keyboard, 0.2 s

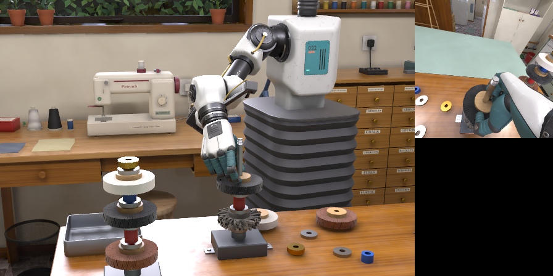R 75 384 1112, 41 91 -7, -17 0 -99, 33, tips 16 13 109, 15 80 110, 6 44 74, -10 40 66, -22 39 60. Base. Camera 551, 0 25 97, 100 0 0

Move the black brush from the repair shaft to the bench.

> x7 thumb 1 5 -2 index 1 -5 -3
